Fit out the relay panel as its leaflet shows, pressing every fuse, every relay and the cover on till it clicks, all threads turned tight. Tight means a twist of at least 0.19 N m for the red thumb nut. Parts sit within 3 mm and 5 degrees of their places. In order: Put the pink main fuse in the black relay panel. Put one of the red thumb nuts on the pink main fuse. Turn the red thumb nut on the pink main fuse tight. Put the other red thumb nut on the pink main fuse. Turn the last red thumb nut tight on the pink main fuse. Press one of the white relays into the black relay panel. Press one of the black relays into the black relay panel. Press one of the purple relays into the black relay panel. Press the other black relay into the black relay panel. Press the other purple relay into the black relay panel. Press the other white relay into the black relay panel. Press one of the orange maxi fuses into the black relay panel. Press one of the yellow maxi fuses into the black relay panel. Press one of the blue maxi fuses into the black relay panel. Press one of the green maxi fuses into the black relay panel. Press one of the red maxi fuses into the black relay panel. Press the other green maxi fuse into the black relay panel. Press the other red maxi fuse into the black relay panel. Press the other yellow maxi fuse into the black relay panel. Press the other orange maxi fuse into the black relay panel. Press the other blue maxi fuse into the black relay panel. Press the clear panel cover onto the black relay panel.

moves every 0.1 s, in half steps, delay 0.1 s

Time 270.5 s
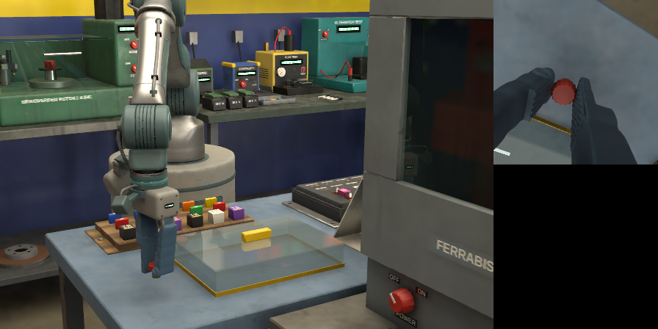C514 R461621526500600500434500575024e457504606

R517434478500486500500
R530418455500478500500
R546424423500470500500
R557448396498466499500
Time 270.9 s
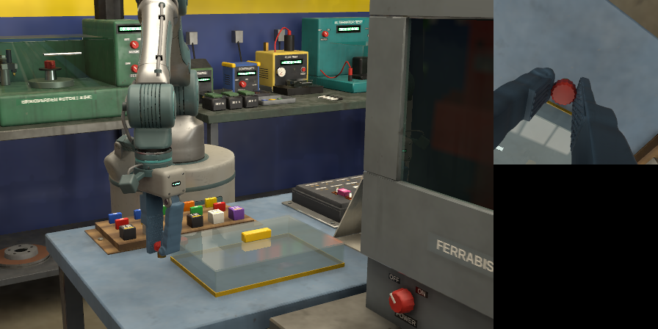C514 R466608531500600499426501567024e460493615

R558474377499460497500
R552488371499456497500
R544496366498452499500
R534498363498450499500
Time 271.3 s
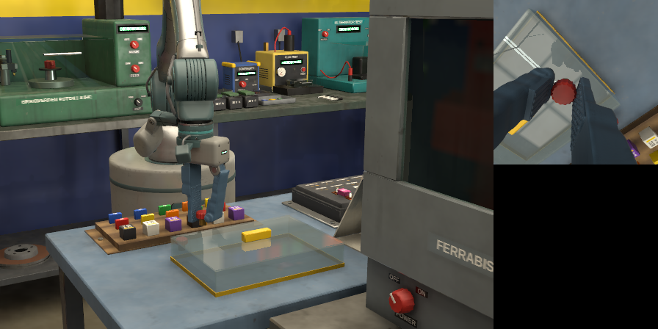C514 R485603550500600500410500544024e468484628

R522498361498448499500
R508498360498446499500
R495498359497446501500
R480498360499446502500
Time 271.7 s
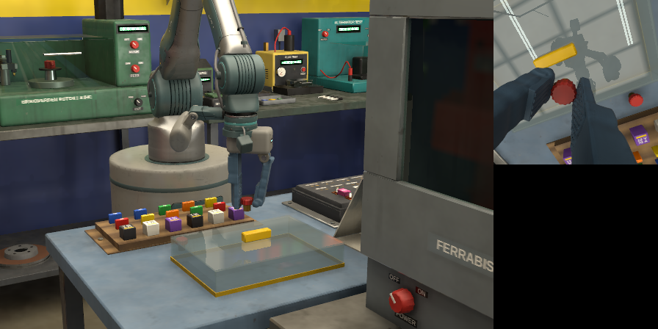C514 R504603570500600500400500508024e476478639

R470498363499446502500
R456498367497446501500
R444498372497448501500
R430498380497450501500
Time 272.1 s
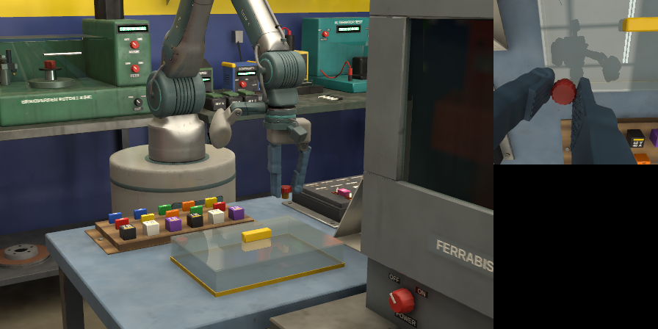C514 R524603590500600499404500470024e484475649

R420498386497452501500
R412498392499454502500
R402502401499458502500
R398508412499464502500
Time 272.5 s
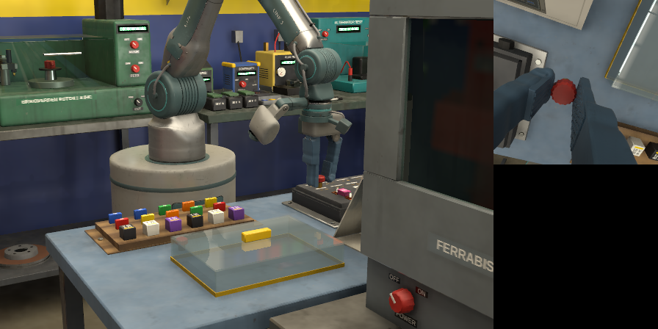C514 R544603610499600499419499441024e492475657

R408518432498472503500
R426528449498478503500
R454530472499486502500
R477528487499492502500
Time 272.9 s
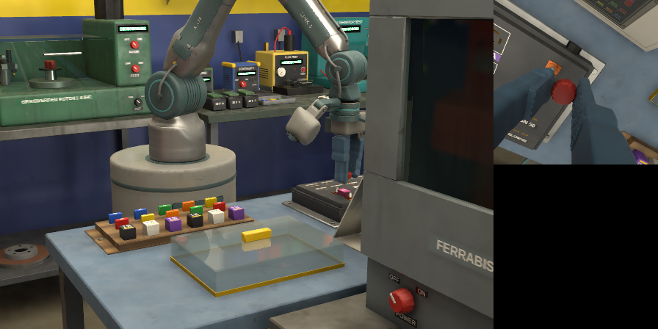C514 R559608626500600500432500426024e501478661

R495516497
hold
hold
hold
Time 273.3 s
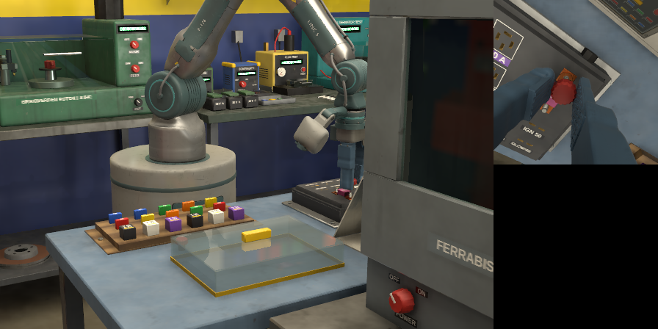C514 R560611627500600501434501425024e502479660

hold
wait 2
R504496500
hold
R505498498
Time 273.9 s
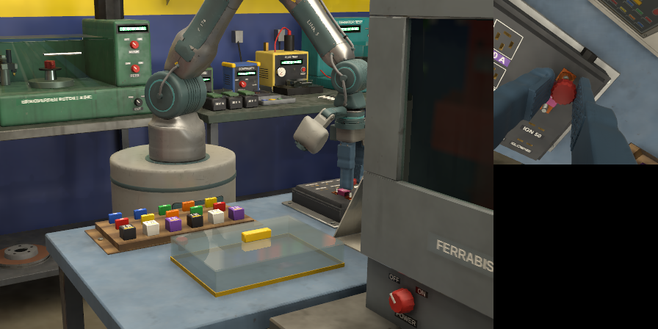C514 R560611627500600501434501425024e502479660

R504498498
hold
hold
R501504498
R501510498
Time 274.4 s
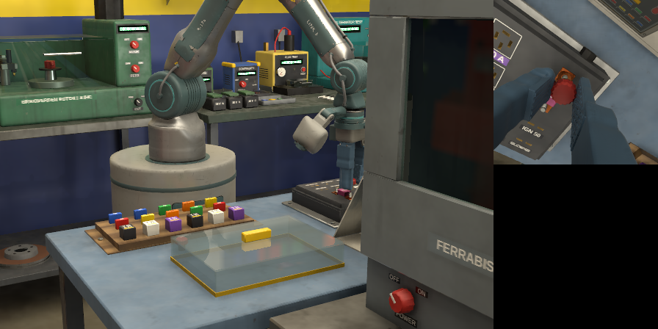C514 R560611627500600500434500425024e502479660

R501514498
R501514498
R502514497
R504516498
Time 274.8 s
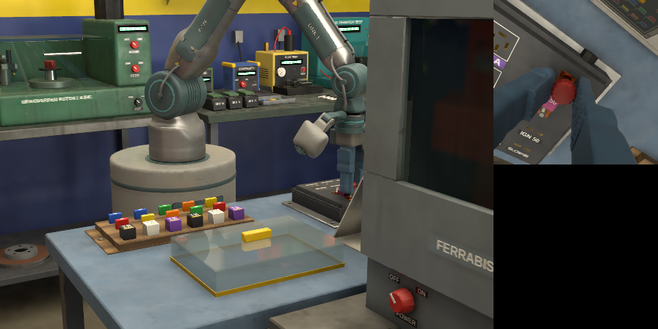C514 R560614627500600501434501425024e504480659

hold
hold
R506506497501526498500
R506502494501556498500
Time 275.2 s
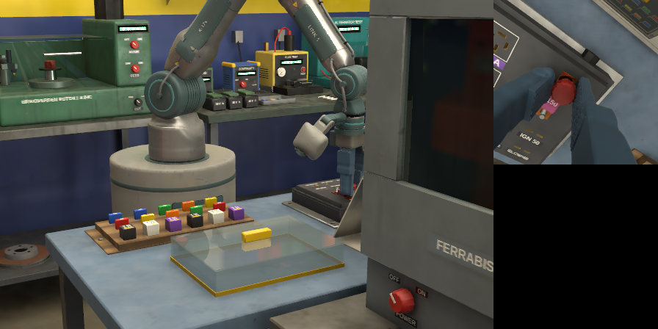C514 R560614627500600501433501426024e504480659

R506502490501588498500
R507502488501610498500
R508502486501620498500
R507502488501622498500
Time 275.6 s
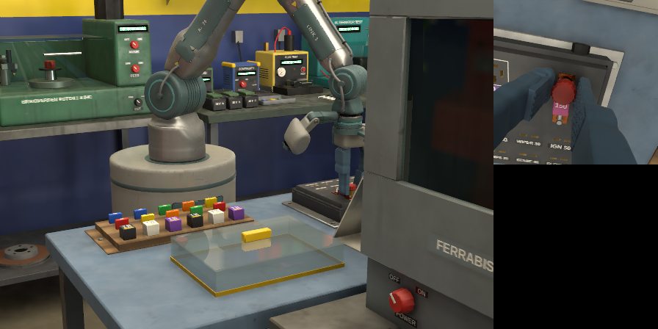C514 R559614629500600499402500481025e503480660

R507504483499626502500
R509504484497626501500
R509504484497624501500
R508504486497624501500
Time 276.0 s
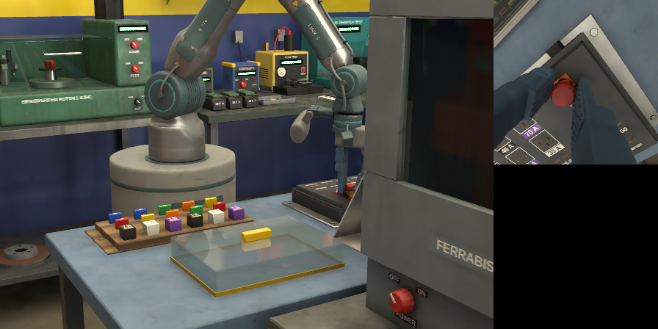C514 R559614631499600500421499562024e504480661

R508504486499624502500
R508504486499624502500
R508504486497624501500
R508504486496624500500
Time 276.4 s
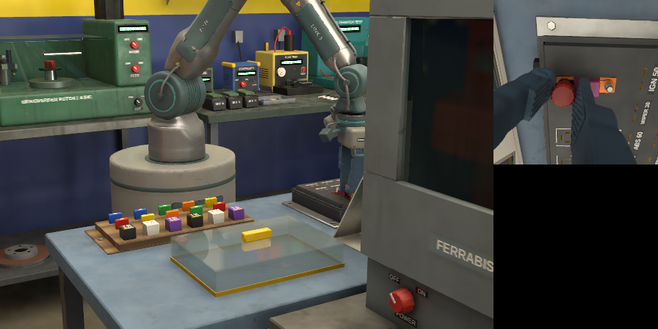C514 R561614632498600500496500600024e506480662

R505504487496622500500
R505504487496622500500
R505500487496624500500
R505498487496620500500
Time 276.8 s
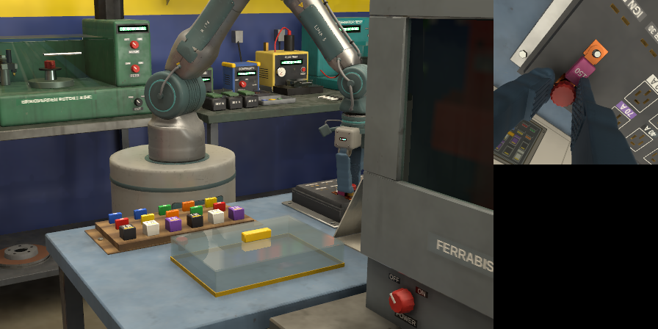C514 R564614632499600501573500568024e507481661

R504494489497602501500
R503492490498576499500
R504492493498544499500
hold
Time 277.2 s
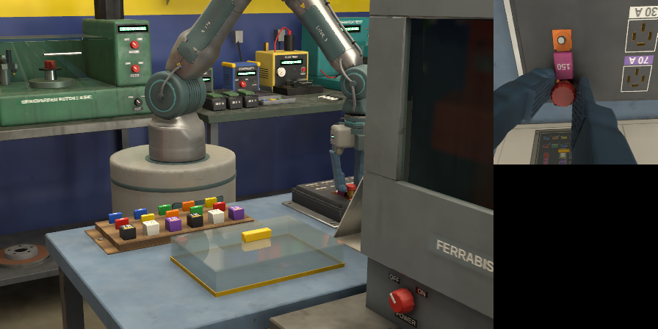C514 R565614630500600501599500510024e507482660

hold
hold
R501494498498498499510
R501498498498492499507
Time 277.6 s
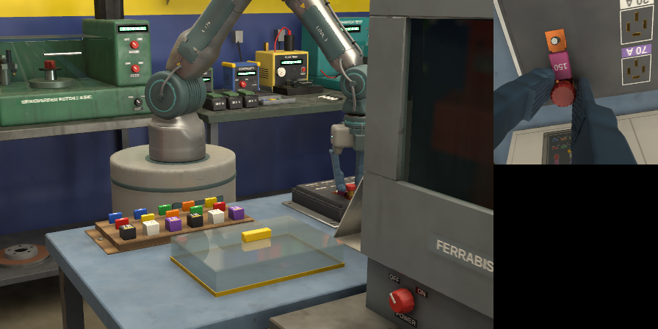C514 R565614630500600501600500507025e507482660

R499498502498474499500
R496500507499450497500
R492496509501422498500
R489496512502400497500
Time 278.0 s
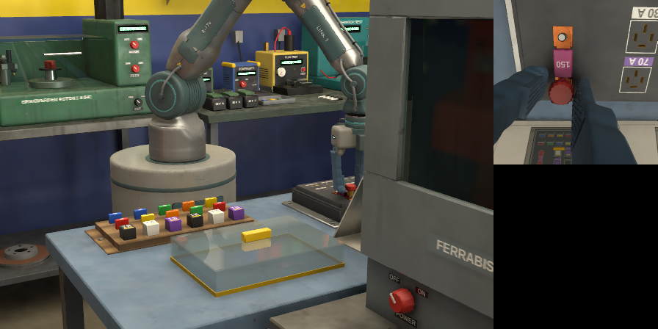C514 R566615631501600500592499539031e507481661

R487496511504388498500
R486498513504384498500
R487498511504384498500
R485500514503386499500
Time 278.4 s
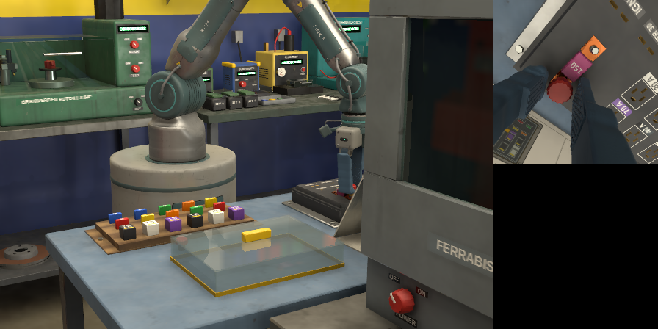C514 R564614633501600503536497593031e505480661

R485498514503386499500
R488498514504386498500
R488498514502386497500
R489498515502386497500
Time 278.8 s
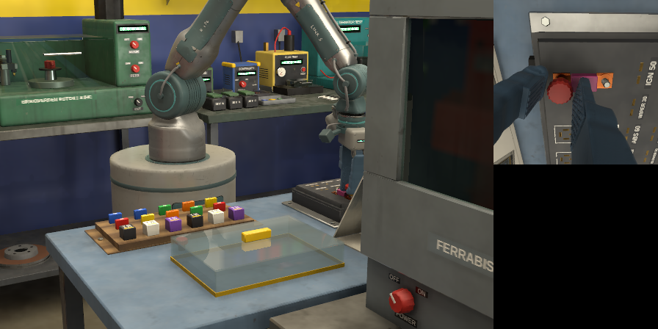C514 R561614633498600504458495591031e505480661

R491498516504386498500
R490498513504386498500
R489498512503386499500
R490498513501386498500
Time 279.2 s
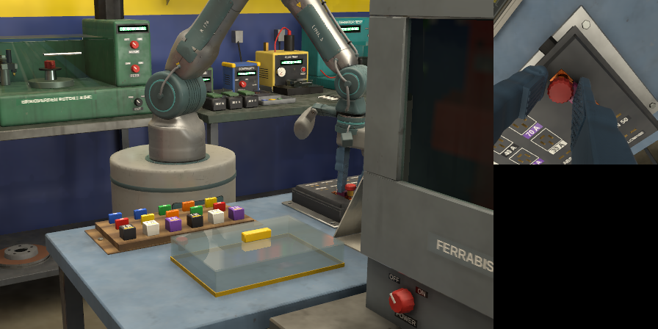C514 R558614631493600502405493532031e505481660

R492498514503384499500
R492498514503386499500
R491498511503386499500
R490498510501390498500
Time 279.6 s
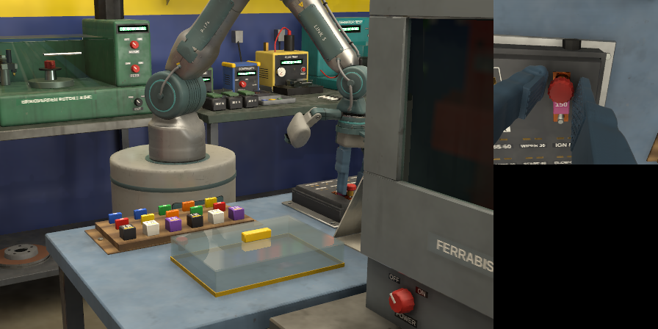C514 R558614628492600496412491453031e506481661

R492498507503406499500
R495498504503428499489
R499496502503460499500
hold
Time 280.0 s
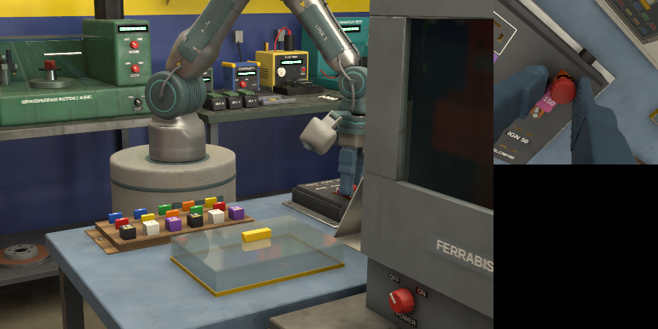C514 R560615626494599491448490415028e506481661

hold
R501496498500504500500
R502496497500526500500
R504496493500554500494
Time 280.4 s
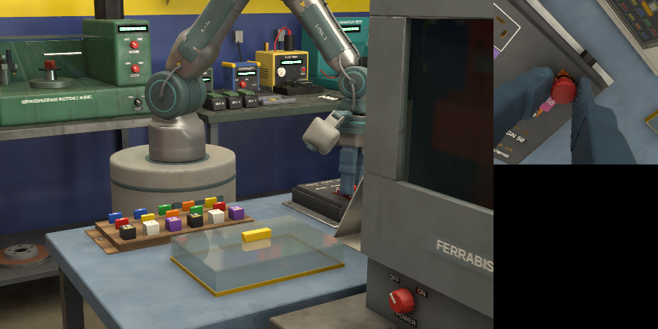C514 R560615627494599491443489418026e506481662

R504496489502584501500
R505496487502606501500
R506496485500618500500
R508496486500620500500
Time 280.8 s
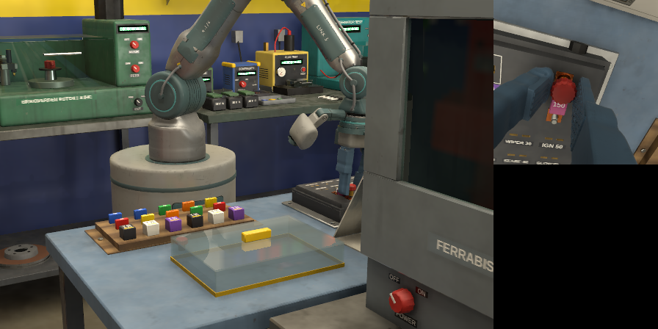C514 R559615629490599497404490473025e507482661

R507496488500620500500
R507498483498620499500
R506498478497622501500
R507500472496618502500
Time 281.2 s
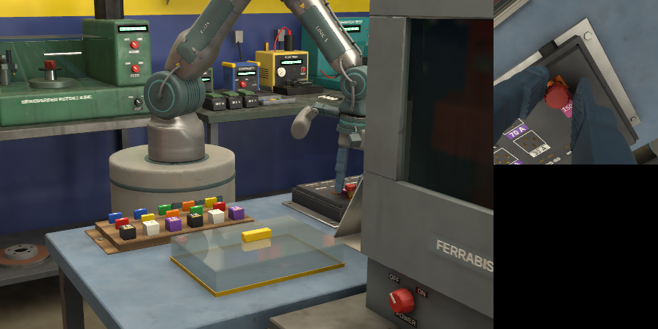C514 R556614630488599505415487551031e507482659

R503498495500496500500 B500500500
R501498494
hold
hold
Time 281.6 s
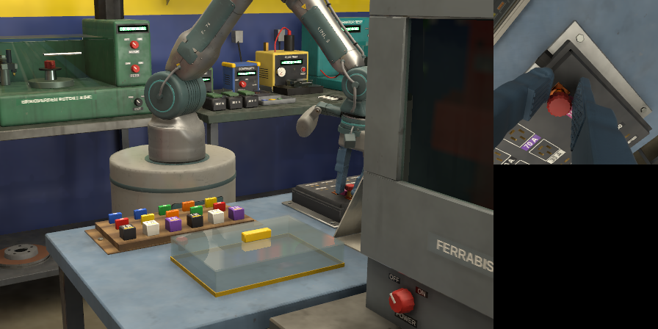C514 R557614628487599504415487550025e507482659

hold
R526498483494496499506
R535498471491490500500
R532498472492474498500
